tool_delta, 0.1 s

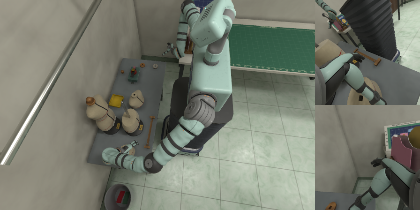R 41 913 1001, -74 60 29, 37 0 93, 81, tips 13 -26 94, 18 104 95, 4 105 95. L -190 1030 180, 22 96 -17, -49 -4 -87, 81, tips 13 25 95, 18 -103 95, 4 -104 96. Base. Camera 1134, -2 89 46, 100 2 0

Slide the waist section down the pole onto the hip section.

R501499501500500500500t500500500i500500500m500500500 L497501499502498491500t499500500i500500500m500500500 B500500500
